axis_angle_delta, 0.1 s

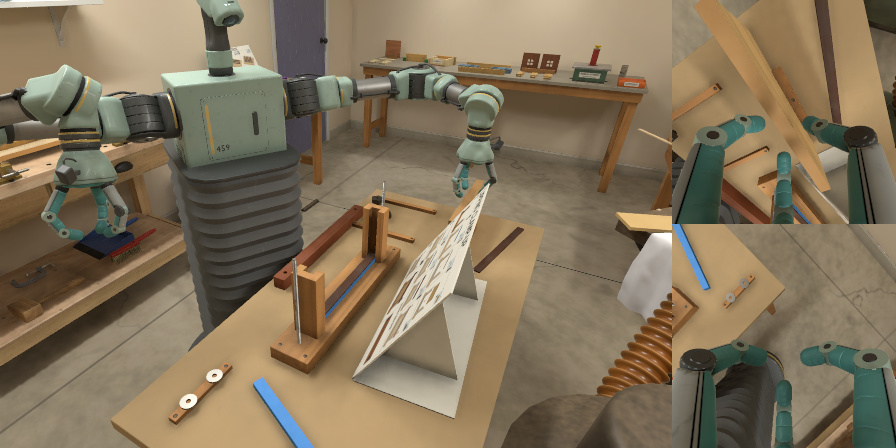R 395 -358 268, 29 -11 -95, -69 -71 -13, 40, tips 0 -28 132, 24 14 133, -24 14 133. L 418 543 154, 0 0 -100, 86 50 0, 49, tips 0 33 147, 28 -16 147, -28 -16 147. Base. Camera 1142 -307 651, -75 43 -50, 50 87 0

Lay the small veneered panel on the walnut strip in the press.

right position: 0.0 0.0 0.0; gripper: 4.0; thumb: 0.0 0.0 0.0; index: 0.0 0.0 0.0; middle: 0.0 0.0 0.0
left position: -0.1 -0.3 -2.1; rotation: -0.06 0.15 -0.99 0.5; gripper: 5.0; thumb: 0.0 0.0 0.0; index: 0.0 0.0 0.0; middle: 0.0 0.0 0.0
base: 0.0 0.0 0.0
